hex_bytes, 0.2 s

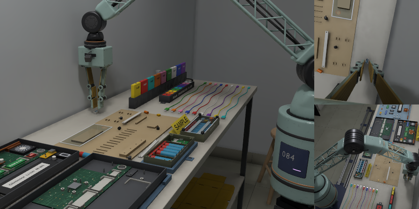R -247 433 1508, 1 100 0, -93 1 37, 18. Base. Camera 1299, 1 28 96, 100 -2 0

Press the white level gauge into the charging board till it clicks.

7FC805823800800800E5A800800800
